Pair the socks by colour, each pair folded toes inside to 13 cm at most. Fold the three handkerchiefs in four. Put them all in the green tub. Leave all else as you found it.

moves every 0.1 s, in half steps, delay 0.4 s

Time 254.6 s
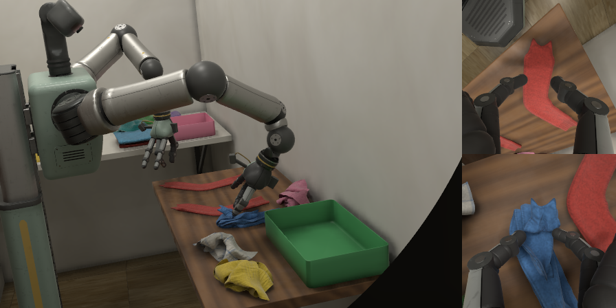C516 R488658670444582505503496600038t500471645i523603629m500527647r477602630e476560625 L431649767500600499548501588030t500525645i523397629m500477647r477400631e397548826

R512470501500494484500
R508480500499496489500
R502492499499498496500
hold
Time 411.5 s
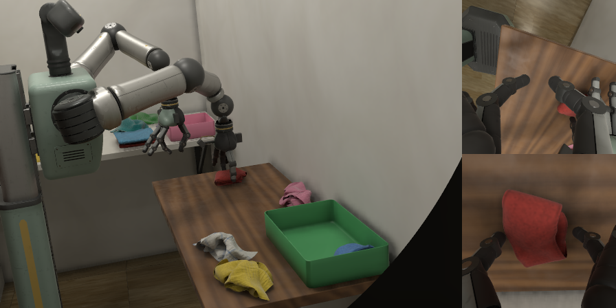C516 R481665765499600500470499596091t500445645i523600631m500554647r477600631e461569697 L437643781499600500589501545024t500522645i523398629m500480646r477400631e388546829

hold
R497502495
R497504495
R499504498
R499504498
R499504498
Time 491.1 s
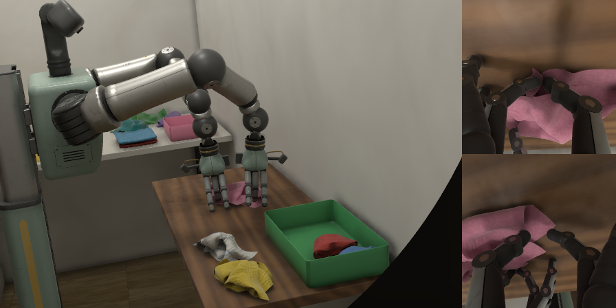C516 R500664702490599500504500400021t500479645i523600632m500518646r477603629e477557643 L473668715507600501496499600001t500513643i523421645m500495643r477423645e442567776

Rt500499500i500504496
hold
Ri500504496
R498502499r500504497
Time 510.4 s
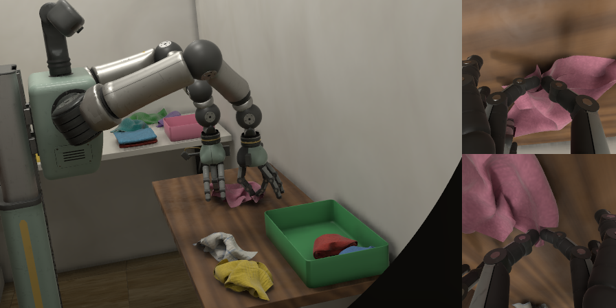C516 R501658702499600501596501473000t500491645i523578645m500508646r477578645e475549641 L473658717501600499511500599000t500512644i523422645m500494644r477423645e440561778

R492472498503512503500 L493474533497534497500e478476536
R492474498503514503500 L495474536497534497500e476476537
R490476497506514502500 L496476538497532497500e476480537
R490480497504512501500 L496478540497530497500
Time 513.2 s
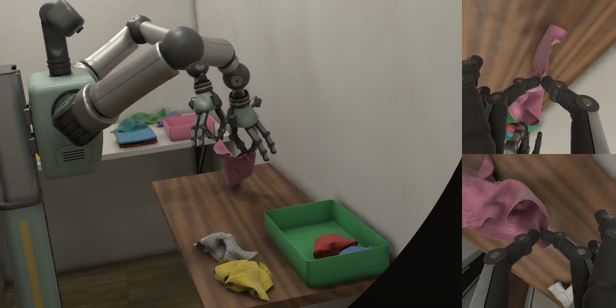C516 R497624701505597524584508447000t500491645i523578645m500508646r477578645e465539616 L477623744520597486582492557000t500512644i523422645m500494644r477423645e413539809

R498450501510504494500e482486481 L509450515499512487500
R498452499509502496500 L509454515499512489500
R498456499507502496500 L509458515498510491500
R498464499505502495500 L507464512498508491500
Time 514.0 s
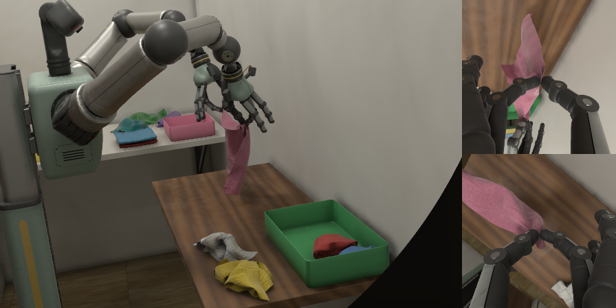C516 R498603702514592536583509445000t500491645i523578645m500509646r477578645e458534607 L482603751533592479588479543000t500512644i523422645m500494644r477423645e402535815

L498498499
hold
hold
hold
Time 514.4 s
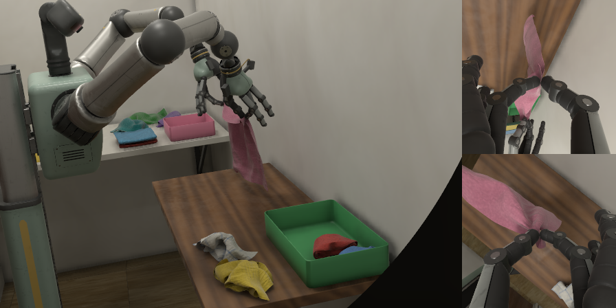C516 R498600702515591538583509445000t500491645i523578645m500509646r477578645e457534605 L483600752535591478588476540000t500512644i523422645m500494644r477423645e400534816

L496498499
L497498497
hold
hold
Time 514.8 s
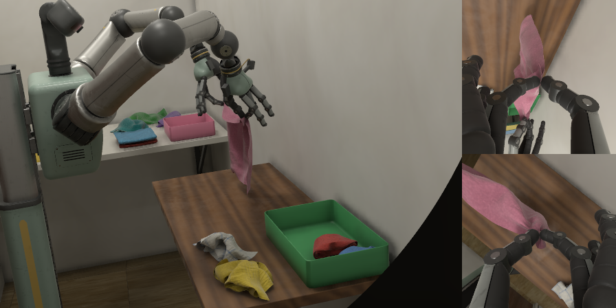C516 R498600702515591538583509445000t500491645i523578645m500509646r477578645e457534605 L483600752534591478588476541000t500512644i523422645m500494644r477423645e400534816

hold
hold
hold
hold
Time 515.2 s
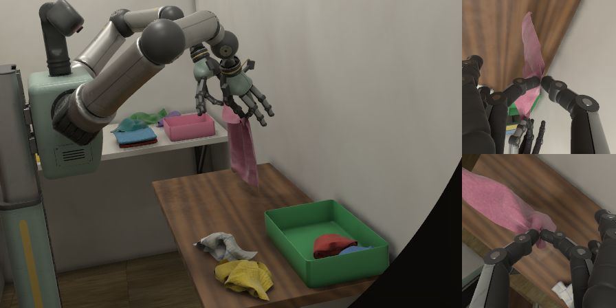C516 R498600702515591538583509445000t500491645i523578645m500509646r477578645e457534605 L483600751534591478588476541000t500512644i523422645m500494644r477423645e400534816

hold
hold
hold
hold
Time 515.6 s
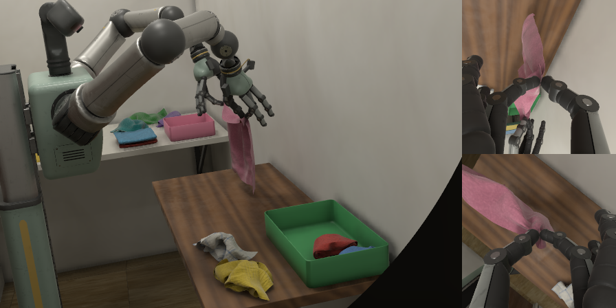C516 R498600702515591538583509445000t500491645i523578645m500509646r477578645e457534605 L483600751534591478588476541000t500512644i523422645m500494644r477423645e400534816

hold
hold
hold
hold
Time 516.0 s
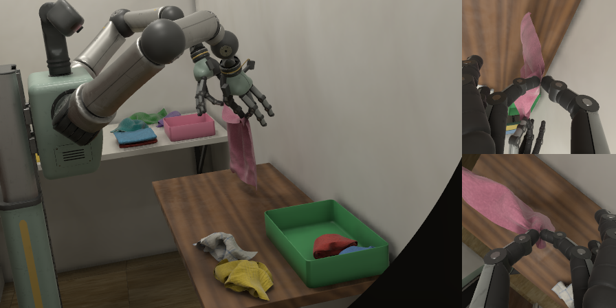C516 R498600702515591538583509445000t500491645i523578645m500509646r477578645e457534605 L483600751534591478588476541000t500512644i523422645m500494644r477423645e400534816

hold
hold
hold
hold
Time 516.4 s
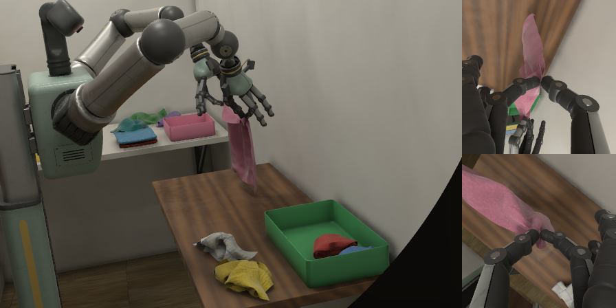C516 R498600702515591538583509445000t500491645i523578645m500509646r477578645e457534605 L483600751534591478588476541000t500512644i523422645m500494644r477423645e400534816

hold
hold
hold
hold
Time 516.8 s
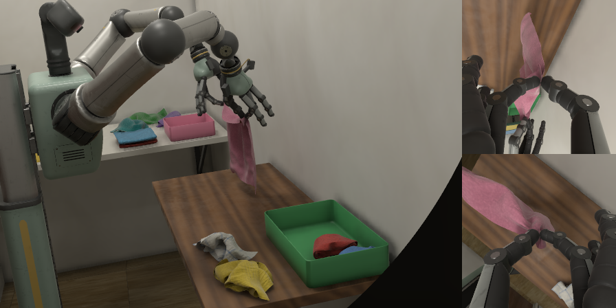C516 R498600702515591538583509445000t500491645i523578645m500509646r477578645e457534605 L483600751534591478588476541000t500512644i523422645m500494644r477423645e400534816

hold
hold
hold
hold
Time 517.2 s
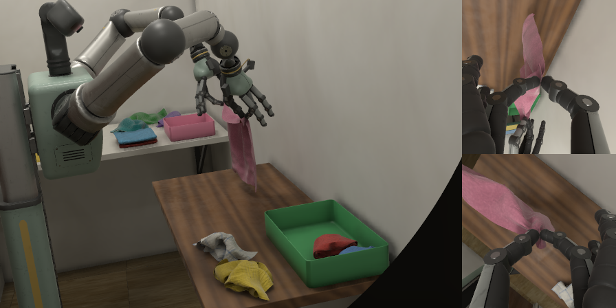C516 R498600702515591538583509445000t500491645i523578645m500509646r477578645e457534605 L483600751534591478588476541000t500512644i523422645m500494644r477423645e400534816

hold
R492500498 L492500498
R486502496499500502500 L486502496499500502500
R479504493 L479504494499502502500
R473506491501500502500 L471506492499504502500
R466508489501498504500 L465508491498504501500e487502509
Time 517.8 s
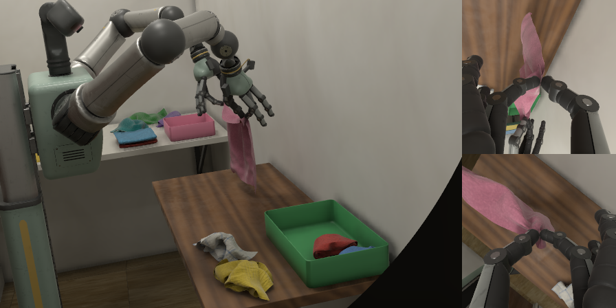C516 R498600702515591538583509445000t500491645i523578645m500509646r477578645e457534605 L482600751534591478588476541000t500512644i523422645m500494644r477423645e400534816

R460510487498498506500 L461510490497504503500
R456510486498498506500 L455510488499504504500
R454512486500498506500 L454512488499504504500
R453512484500498506500 L452512485497504503500
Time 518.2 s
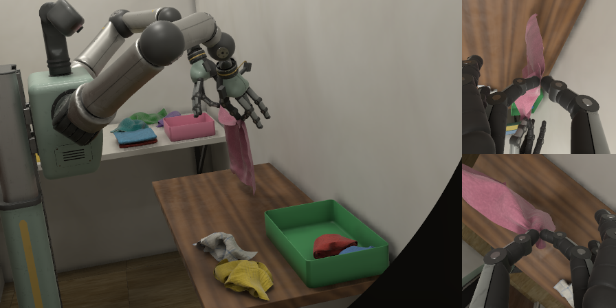C516 R493601700514591538583510445000t500491645i523578645m500509646r477578645e456535602 L478601750533592477589478539000t500512644i523422645m500494644r477423645e398535818

R453514484498498506500 L450514485497504505500
R452512485498498506500e490506481 L452514487497504505500
R452512485500498506500e489506480 L452512487498506506500
R456510486500498506500 L455512488499506504500
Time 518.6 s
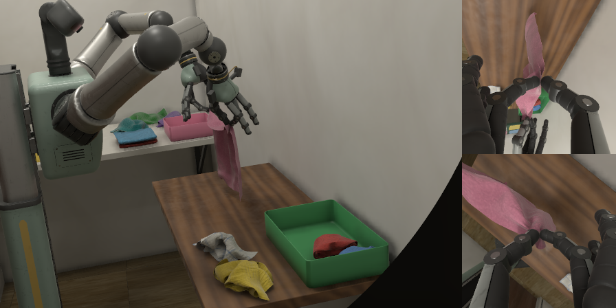C516 R484604697509592538583514447000t500491645i523578645m500509646r477578645e454537597 L469604748530592475591481537000t500512644i523422645m500494644r477423645e395536821

R460510487 L460510487497504503500
R464510489499498504500 L466510489497502503500
R470508490499498504500 L469508492499502502500
R477504492 L477506494499502502500e493498502
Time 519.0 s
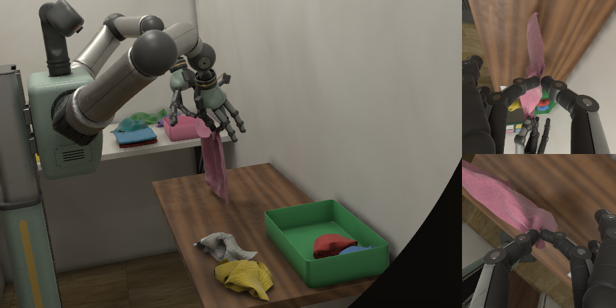C516 R474607694505592538583517448000t500491645i523578645m500509646r477578645e452539593 L458607745526593472593485534000t500512644i523422645m500494644r477423645e392538823

R485502496499500502500 L485502496499502502500
R490500497 L490500497
hold
hold
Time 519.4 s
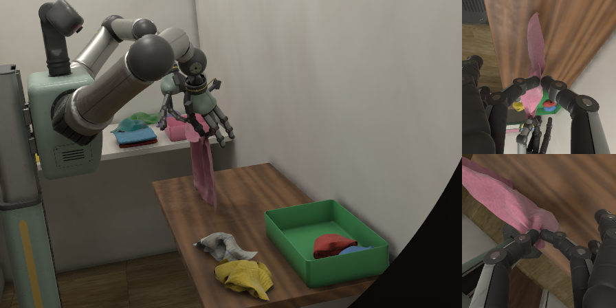C516 R467610692502593538584519448000t500491645i523578645m500509646r477578645e451541590 L451609743524593471594486532000t500512644i523422645m500494644r477423645e390539825

hold
hold
R498508499 L498506499
R500516500 L500514500
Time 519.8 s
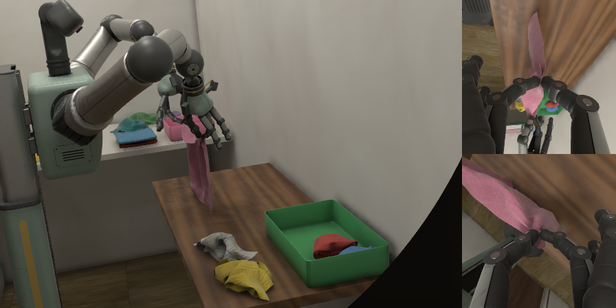C516 R466610691502593537583519448000t500491645i523578645m500509646r477578645e451541590 L450609742523593470594487532000t500512644i523422645m500494644r477423645e390539825

R502518501498498499500 L502518501502502501500
R503518503 L504520501
R509518504498500499500 L509518504502502501500
R515516506498500499500 L515516506504502501500
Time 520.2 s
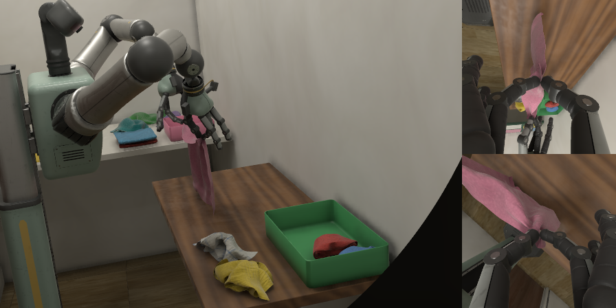C516 R466611691501593537583520448000t500491645i523578645m500509646r477578645e451542590 L450610742523593470594487532000t500512644i523422645m500494644r477423645e390539825

R523514508496500499500 L523514508
R531516508 L531514508502502501500
R538514512496498499500e516494527 L538514512502502501500
R540514513e517494531 L540514513504502501500
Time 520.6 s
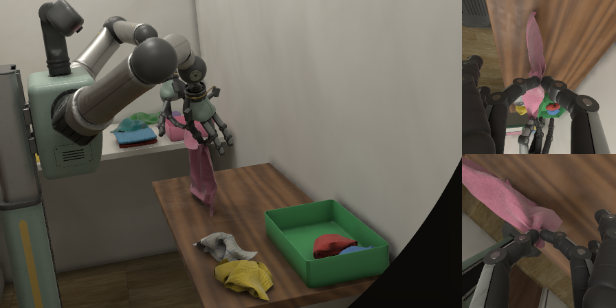C516 R468615692501593536584519449000t500491645i523578645m500509646r477578645e454542593 L452615743522593471594488530000t500512644i523422645m500494644r477423645e394540824

R540516514496500499500e519496532 L540516514504502501500
R538518512496500499500e521498532 L536518511504502501500
R536520511496498499500 L534520511504502501500
R534522511497498497500 L534520511504502501500
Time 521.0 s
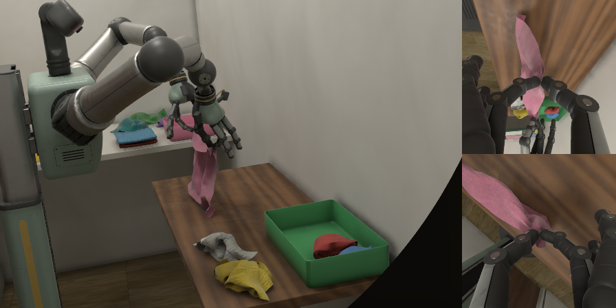C516 R475619694501594533584517449000t500491645i523578645m500509646r477578645e457541598 L460618745520594473595488529000t500512644i523422645m500494644r477423645e399542822

R534524511495498497500 L536522513504502501500
R532524510494498498500 L534524511506502502500e528500478
R532524512 L532526510506502502500
R530524510496498499500 L531524508504502501500
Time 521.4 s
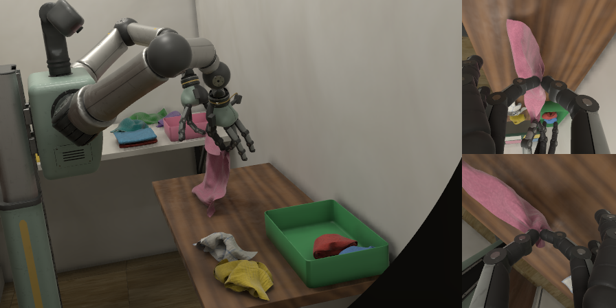C516 R484623697501595531585516449000t500491645i523578645m500509646r477578645e461541605 L468622748518595475596488526000t500512644i523422645m500494644r477423645e404543819

R527524509494498498500 L527524507504502501500
R523526508 L525524508504502501500
R521524507496500499500 L521524507504502501500
R519524507496500499500 L519524505504502501500
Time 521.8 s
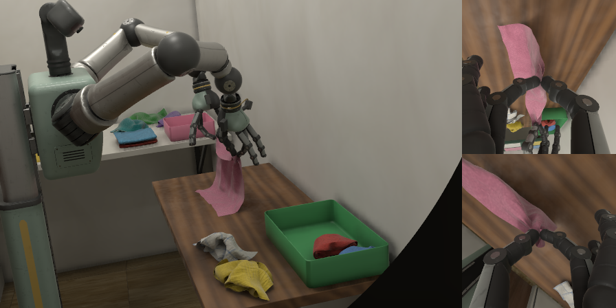C516 R492629699501596528585514450000t500491645i523578645m500509646r477578645e465543612 L476628750516596478596489524000t500512644i523422645m500494644r477423645e410544815

R517522506496498499500 L515522504504502501500
R515520504 L513520505502502501500
R511518505498500499500 L511518505502502501500
R509516504498500499500 L510516503502502501500
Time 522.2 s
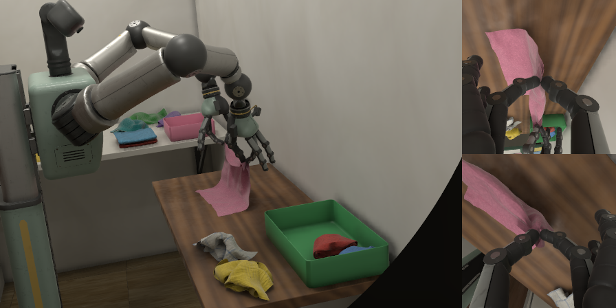C516 R497634701501597524586512450000t500491645i523578645m500509646r477578645e468544617 L481634752515597481597490523000t500512644i523422645m500494644r477423645e415546811

L504510501
hold
R496498499
hold
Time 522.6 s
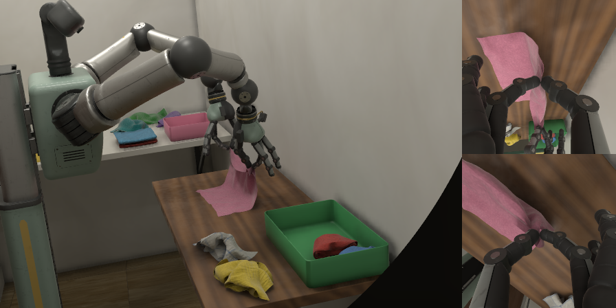C516 R501639702500597522586511451000t500491645i523578645m500508646r477578645e470546621 L485638753513598482597490521000t500512644i523422645m500494644r477423645e418548809

hold
hold
L500498500
hold
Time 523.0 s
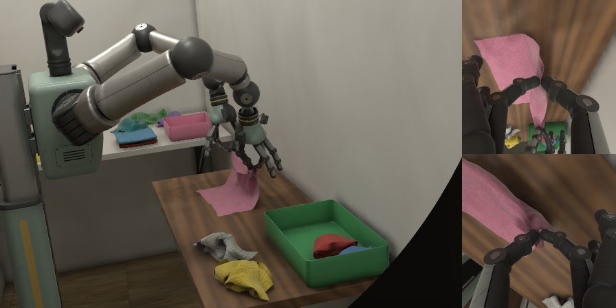C516 R501640702500598522587511451000t500491645i523578645m500508646r477578645e470546621 L485639753513598483597490520000t500512644i523422645m500494644r477423645e418548810

hold
hold
R496502499498500499500 L496502499502500501500
R493508496 L492508498
R489512495498498499500 L488512497501502502500
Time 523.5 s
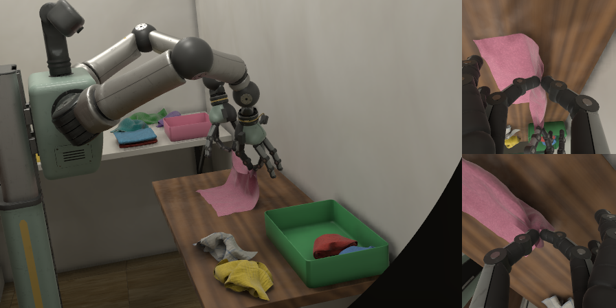C516 R501640702500598522586511451000t500491645i523578645m500508646r477578645e470546621 L485639753513598483597490520000t500512644i523422645m500494644r477423645e418548809

R487514495498498499500 L488514497
R485516494 L486518496502502501500
R484518492496500499500 L483520495504502501500
R482520491 L481520493
R479522493496498499500e502502507 L481522493503502503500
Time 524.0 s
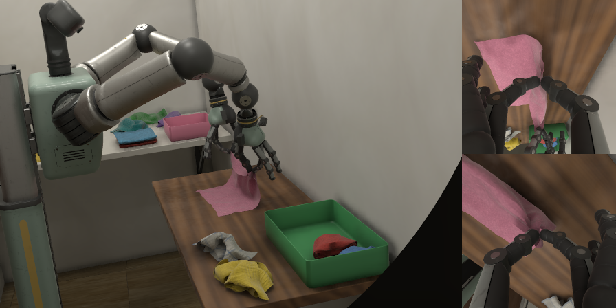C516 R500642701500598521587510452000t500491645i523578645m500508646r477578645e471547621 L484641753512598484598491520000t500512644i523422645m500494644r477423645e419549809

R476524490496498501500 L477524494
R473524491 L475526493502502501500e505506497
R471526491498500499500 L473526493502502501500
R468526488496498499500 L470526490504502501500
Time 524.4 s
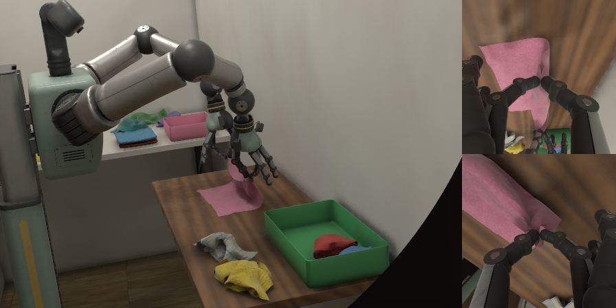C516 R496646700501598519587509452000t500491645i523578645m500508646r477578645e471548621 L481646752511598485598492518000t500512644i523422645m500494644r477423645e420551809

R468526488 L470528490503502503500
R470526490496500501500 L470528490
R471524491 L473526491502502501500
R473522491498498499500 L475524493504502501500
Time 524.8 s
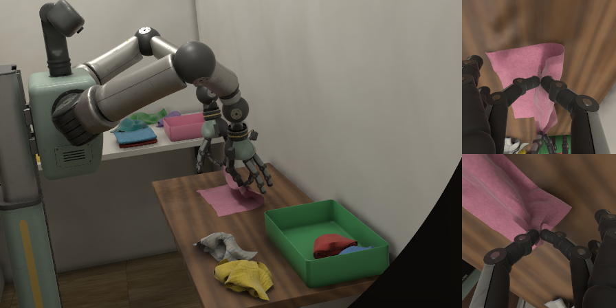C516 R491652698501599516588507452000t500491645i523578645m500508646r477578645e472550621 L476652750510599487598492517000t500512644i523422645m500494644r477423645e421552809

R473520491498498499500 L475522492
R477518492 L477518492501502502500
R477516492498500499500 L481516495
R481514493498498499500 L481516495502502501500
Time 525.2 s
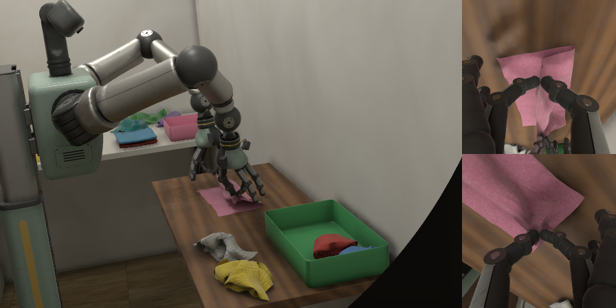C516 R485658696500599514588506453000t500491645i523578645m500508646r477578645e473552621 L470658748508599489599493515000t500512644i523422645m500494644r477423645e422555808

R481514493498498501500 L483514495
R485512496 L487512495
R488508497498500499500 L489510495
R490506497 L488508497502500501500
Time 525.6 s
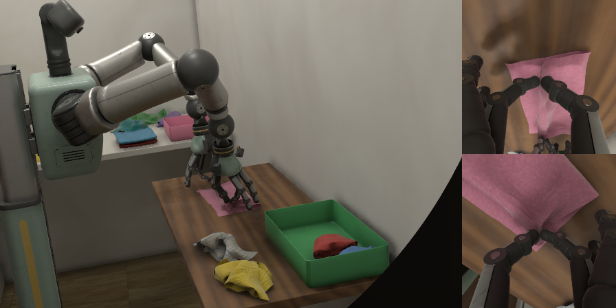C516 R480662694500599512588506454000t500491645i523578645m500508646r477578645e473554621 L465663747507599491599494514000t500512644i523422645m500494644r477423645e423557808

R492504498
hold
hold
R498498499
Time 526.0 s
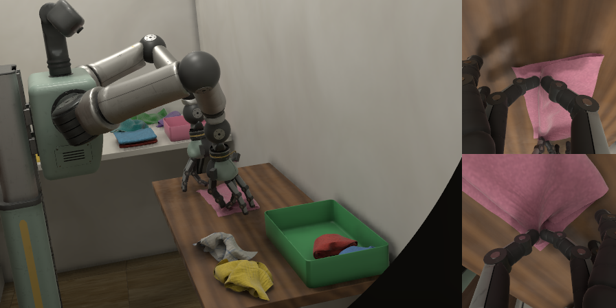C516 R478664693500599511589505454000t500491645i523578645m500508646r477578645e474555621 L463665746507599491599494513000t500512644i523422645m500494644r477423645e424558808

Rt500510496m500487495
Rt500507497i500506497m500491496r500506497
Rt500502498i500517491m500496498r500514492 L496498499m500507498
R497496497t500495499i500518489m500503500r500523485 Lt500497499i500494497m500504499r500493497
Rt500498499i500514490m500501500 L496498501t500501500i500486492m500497501r500484491
Rt500495500m500504501r500511491 L496498501t500505501i500483490m500491502r500481489
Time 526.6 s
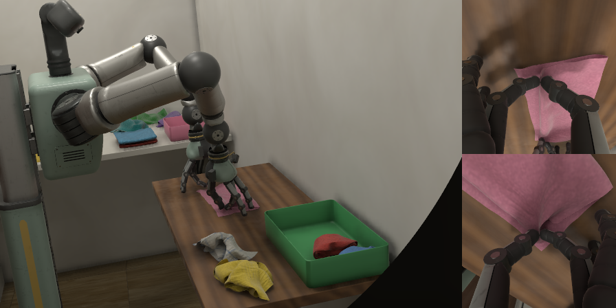C516 R477665693500599511589505454000t500491645i523578645m500508647r477578645e474555621 L463665746507599492599494513000t500512644i523422645m500494644r477423645e424558808

R498498499t500497500i500506495m500502500 L496498499t500503501i500484490m500493502r500484489
R499498498t500495500m500505500 L496498499t500505501i500488491m500492501r500489491
Rt500498500i500505496m500502500 L494498498t500502501i500493494m500497501
Rt500496500m500504500 Lt500505500m500495500
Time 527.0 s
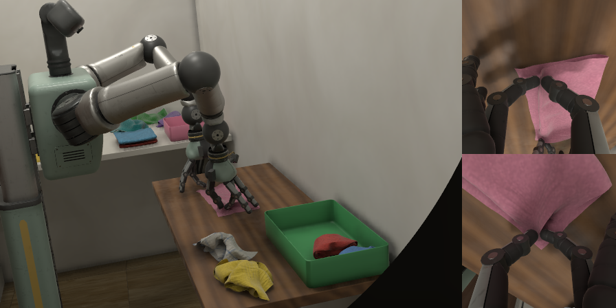C516 R477665692500599511589505454004t500488645i523594636m500510646r477601631e474555621 L462665746507599492599494513004t500513644i523410639m500491645r477409638e424558808

R496496499t500493500i500504496m500507500 Lt500507500m500494500r500499499
Ri500504496 Lt500506500i500498498
R498498499 Lr500500501
Ri500502498
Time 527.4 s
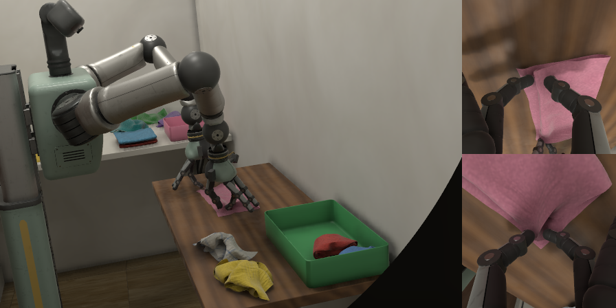C516 R477665692500599511589505454011t500485645i523598633m500513646r477602629e474555620 L462665746507599492599494513013t500516645i523399631m500485647r477399630e424558808

Lr500499500
R498498499m500501500 L496498499t500501500m500499500
R498488499i500505495 L496488501
R498476499t500498500m500502500 L498478501t500501500m500499500
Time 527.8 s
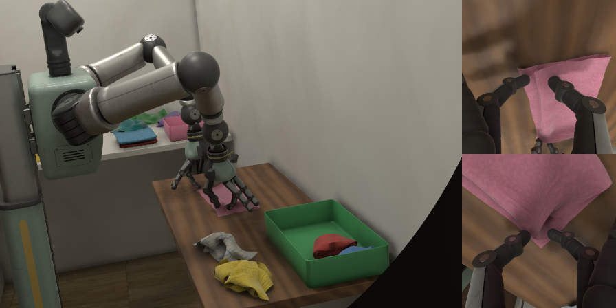C516 R477664692500599511589505454023t500479645i523598633m500520646r477602629e473555620 L462665746507599492599494513025t500522645i523399631m500480647r477397629e424558808

R498468499m500501500 L498470501m500499500
R498466499t500498500m500502500e492476500 L497468503t500501500m500499500
R498466499t500498500 L497466505t500501500m500499500
R498470501498502499500m500502500 L496466507t500501500m500499500
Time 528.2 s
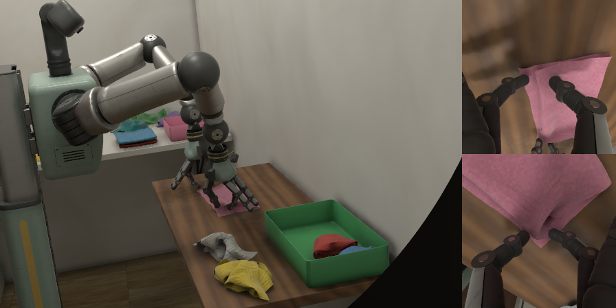C516 R477663692500599511589505454025t500478645i523597634m500521647r477602629e473554620 L461664746507599492599494513026t500523645i523399631m500479647r477398630e423557808

R497478503498514501500 L493468511501496502500e487478501
R498484508498526501500t500498500m500502500 L492468514501492502500e485474500
R500488516496534501500m500501500 L486470523503488503500e481480508
R498490522495536503500m500501500 L481470532503488505500
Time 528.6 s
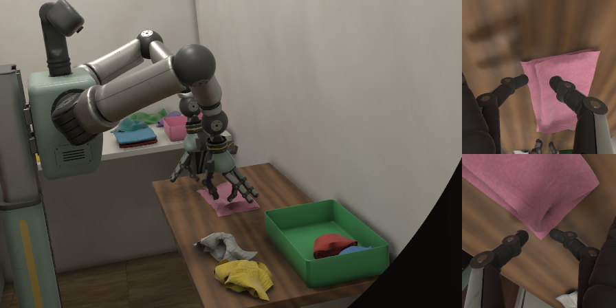C516 R477656692500599511588505454029t500476645i523598633m500523647r477602629e471549619 L461657747507599492599494513028t500524645i523399631m500478647r477398630e420553810

R498490532495536503500t500499500 L475472541503488505500
R498490539496536501500t500499500m500501500 L471472548503488503500
R499492543496534501500t500499500m500501500 L467476554503488503500
R498494547495534503500t500498500m500502500 L466478559503490503500
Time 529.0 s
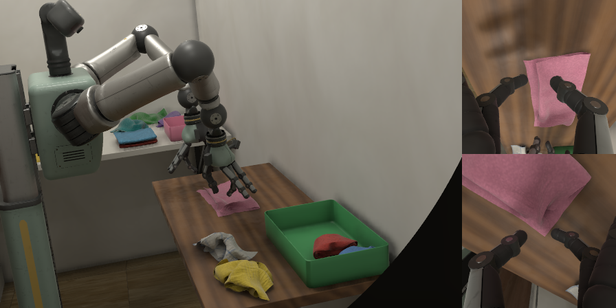C516 R477653694501600508577504437032t500474645i523598633m500524647r477602629e472548623 L459651751505600494598496520029t500524645i523399631m500477647r477398630e416548812

R500496549496532501500m500501500 L464482561503490503500
R500496549498530501500m500501500 L464486561503490503500e451494529
R500496549498526501500 L466490559503490503500
R499496543498524501500m500501500 L467492554503492503500
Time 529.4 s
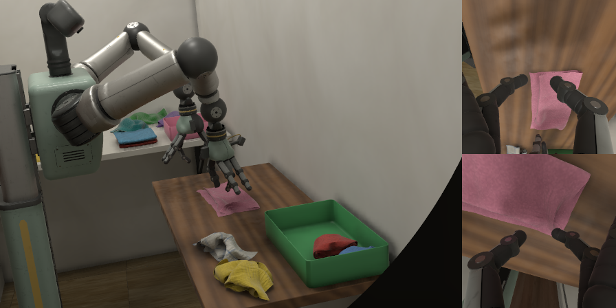C516 R477651704501600504555503417035t500473645i523598633m500525647r477602629e473548634 L452645763503600496596498529029t500524645i523399631m500477647r477398630e406546819

R500498539498520501500 L469494548503494503500
R500498531498516499500 L476496537503494503500
R500500516 L487498519
L495498505
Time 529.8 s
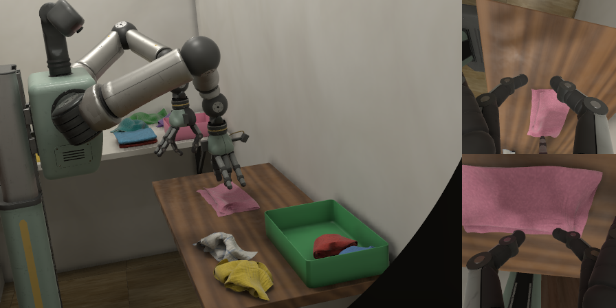C516 R478651713500600501539501408037t500472645i523598633m500526647r477602629e474549646 L446643775502600498594499535029t500524645i523399631m500477647r477398630e394546826

R499498498502500501500
R499498496
L499498498
hold
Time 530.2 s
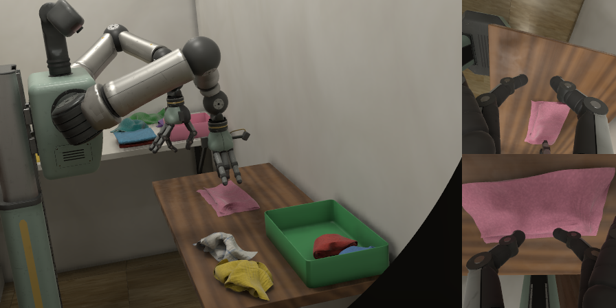C516 R478651719500600500530500405037t500472645i523598633m500527647r477602629e474549651 L442642782500600500592500538029t500524645i523399631m500477647r477398630e390547829

hold
R499498496
hold
hold
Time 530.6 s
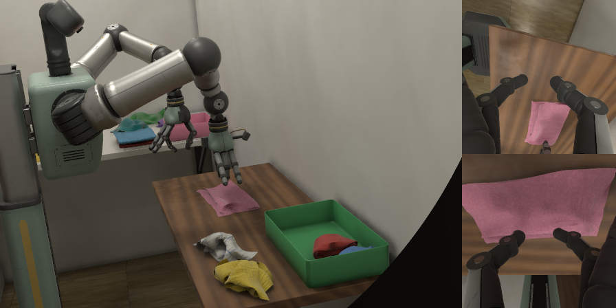C516 R478651719500600501530501405037t500472645i523598633m500527647r477602629e474549650 L442642782500600500592500538029t500524645i523399631m500477647r477398630e390547829

hold
R500510500
R499524502e503510513
R499534502
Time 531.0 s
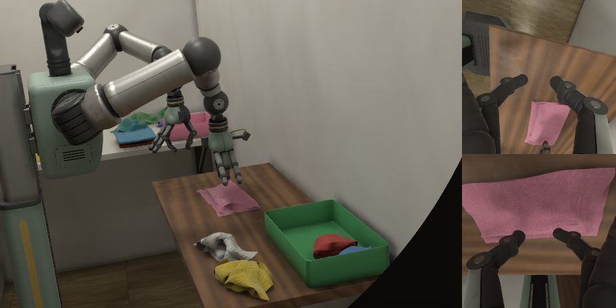C516 R478651718500600501530501405037t500472645i523598633m500527647r477602629e474549650 L442642782500600500592500538029t500524645i523399631m500477647r477398630e390547829

R499538504
R499540504
R499540504
R499534502
